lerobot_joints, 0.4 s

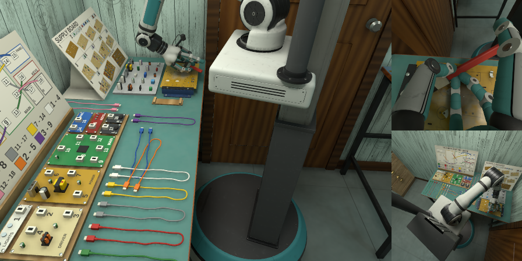R joints 20 62 92 -36 73 -49, 388 -274 839, -73 -34 -60, 26 67 -69, 9, tips 0 -14 145, 89 -29 145, 6 10 145, -9 8 146, -89 -29 145. Torso joints 742. Base. Camera -31 914 1461, 24 -74 -62, -95 -32 1
{"j1.pos": 20.4, "j2.pos": 62.4, "j3.pos": 91.6, "j4.pos": -36.4, "j5.pos": 72.8, "j6.pos": -49.0, "grip.pos": 6, "thumb_x.pos": 0.0, "thumb_y.pos": -14.0, "thumb_z.pos": 144.9, "index_x.pos": 89.3, "index_y.pos": -29.1, "index_z.pos": 144.7, "middle_x.pos": 5.5, "middle_y.pos": 9.9, "middle_z.pos": 144.6, "ring_x.pos": -9.0, "ring_y.pos": 8.2, "ring_z.pos": 145.5, "little_x.pos": -89.2, "little_y.pos": -28.8, "little_z.pos": 144.9, "t1.pos": 741.6, "forward.pos": 0.0, "left.pos": 0.0, "turn_left.pos": 0.0}

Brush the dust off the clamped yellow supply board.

{"j1.pos": 19.7, "j2.pos": 62.2, "j3.pos": 92.3, "j4.pos": -36.0, "j5.pos": 72.7, "j6.pos": -48.5, "grip.pos": 10, "thumb_x.pos": 2.0, "thumb_y.pos": 17.0, "thumb_z.pos": 119.9, "index_x.pos": 89.0, "index_y.pos": -29.0, "index_z.pos": 144.8, "middle_x.pos": -0.3, "middle_y.pos": -18.0, "middle_z.pos": 124.8, "ring_x.pos": -9.0, "ring_y.pos": -9.7, "ring_z.pos": 135.5, "little_x.pos": -89.8, "little_y.pos": -29.4, "little_z.pos": 145.1, "t1.pos": 741.5, "forward.pos": 0.1, "left.pos": 0.0, "turn_left.pos": 0.0}
